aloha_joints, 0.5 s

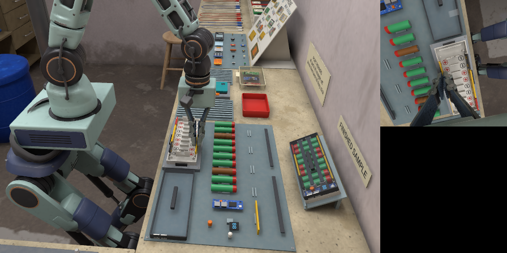R joints -13 17 -22 128 10 37 74, 392 -46 849, -1 -1 -100, -100 1 1, 2. Torso joints 282. Camera 439 -811 1421, -7 82 -57, 100 8 -1
[-0.232, 0.305, -0.389, 2.231, 0.176, 0.639, 1.299, 0.01, 0.282]

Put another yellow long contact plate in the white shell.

[-0.231, 0.307, -0.389, 2.232, 0.177, 0.637, 1.298, 0.10, 0.282]
